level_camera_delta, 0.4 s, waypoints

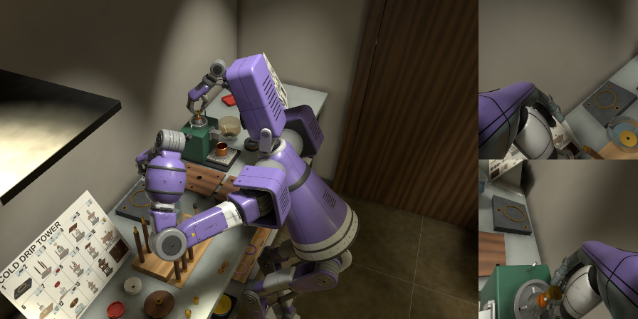R -182 1065 1647, -4 100 8, -91 0 -41, 17, tips 15 31 124, 23 64 125, 7 62 125, -10 44 55. L -274 929 1039, 0 100 0, 85 0 -53, 43, tips 15 -18 124, 24 -75 126, 6 -76 125, -10 -40 66. Base. Camera 1313, 0 64 77, 100 -1 0

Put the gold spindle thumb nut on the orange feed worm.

R500507500500499500485t501512497i499493498m500495498r500500500 L500500500500500500499t500499500i500501500r500500500 B500500500
